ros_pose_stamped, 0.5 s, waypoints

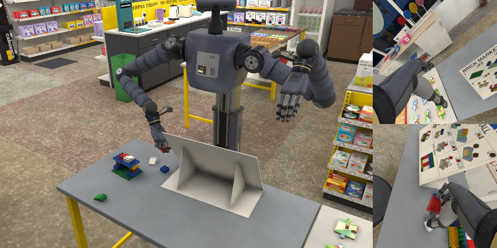R 355 -110 75, 0 -3 -100, 42 91 -3, 26, tips 17 19 107, 17 76 108, 6 45 63, -10 42 56, -22 42 51. L 381 476 443, 0 0 -100, -100 0 0, 96, tips 15 12 123, 21 -106 124, 4 -106 125, -13 -107 122, -28 -104 102. Base. Camera 1394 767 907, -73 -51 -45, -57 82 -2
right_pose: {position: {x: 0.3552, y: -0.1097, z: 0.0753}, orientation: {x: 0.214, y: 0.977, z: -0.016, w: 0.003}}
right_gripper: {position: 0.0264}
right_thumb: {thumb_x: 0.0166, thumb_y: 0.0189, thumb_z: 0.1066}
right_index: {index_x: 0.0166, index_y: 0.0758, index_z: 0.1082}
right_middle: {middle_x: 0.0062, middle_y: 0.0448, middle_z: 0.0628}
right_ring: {ring_x: -0.0097, ring_y: 0.0422, ring_z: 0.0560}
right_little: {little_x: -0.0221, little_y: 0.0415, little_z: 0.0510}
left_pose: {position: {x: 0.3811, y: 0.4763, z: 0.4432}, orientation: {x: -0.707, y: 0.707, z: 0.000, w: 0.000}}
left_gripper: {position: 0.0960}
left_thumb: {thumb_x: 0.0150, thumb_y: 0.0120, thumb_z: 0.1231}
left_index: {index_x: 0.0211, index_y: -0.1057, index_z: 0.1242}
left_middle: {middle_x: 0.0040, middle_y: -0.1062, middle_z: 0.1253}
left_ring: {ring_x: -0.0126, ring_y: -0.1069, ring_z: 0.1215}
left_little: {little_x: -0.0282, little_y: -0.1044, little_z: 0.1022}
base: {forward: 0.0000, left: 0.0000, turn_left: 0.000}

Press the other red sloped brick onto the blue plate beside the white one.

right_pose: {position: {x: 0.4065, y: -0.1265, z: 0.0916}, orientation: {x: -0.079, y: 0.997, z: -0.015, w: 0.021}}
right_gripper: {position: 0.0114}
right_thumb: {thumb_x: 0.0173, thumb_y: 0.0314, thumb_z: 0.1035}
right_index: {index_x: 0.0185, index_y: 0.0619, index_z: 0.1033}
right_middle: {middle_x: 0.0062, middle_y: 0.0448, middle_z: 0.0627}
right_ring: {ring_x: -0.0098, ring_y: 0.0419, ring_z: 0.0562}
right_little: {little_x: -0.0214, little_y: 0.0407, little_z: 0.0518}
left_pose: {position: {x: 0.3810, y: 0.4766, z: 0.4431}, orientation: {x: -0.707, y: 0.707, z: 0.000, w: 0.000}}
base: {forward: 0.0001, left: 0.0000, turn_left: 0.000}
